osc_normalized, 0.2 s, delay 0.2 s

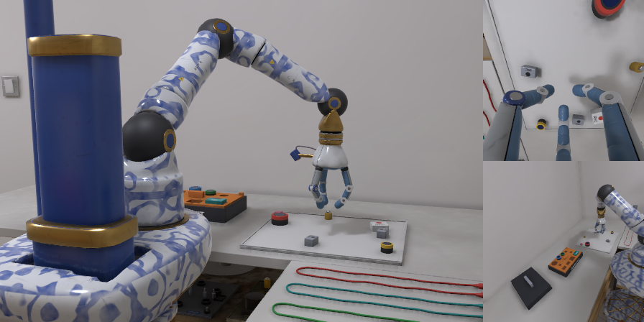R 417 -310 99, -1 3 -100, 85 -53 -2, 34, tips 0 -25 146, 22 13 146, -22 13 146. Base. Camera -862 -522 401, 93 32 -15, 33 -94 -1

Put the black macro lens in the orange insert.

[-0.132, -0.265, -0.056, 0.000, 0.000, 0.000, 0.52, 0.000, 0.000, 0.000, 0.000, 0.000, 0.000, 0.000, 0.000, 0.000, 0.000, 0.000, 0.000]
